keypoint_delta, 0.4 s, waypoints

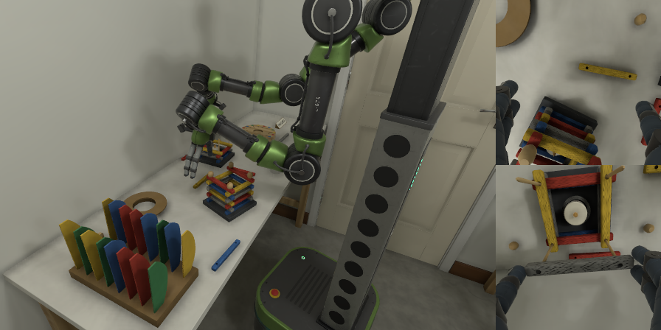R -155 459 1115, -10 99 5, -41 1 -91, 117, tips 0 -68 145, 12 66 147, -12 67 147. L -138 478 837, -10 99 7, 34 -3 94, 126, tips 0 75 145, 12 -74 147, -12 -74 147. Base. Camera 1381, 3 50 87, 100 -5 0

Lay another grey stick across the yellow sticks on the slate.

R500546500493500487507500513t500503502i500499500m500498500 L500500500t500500500i500500500m500500500
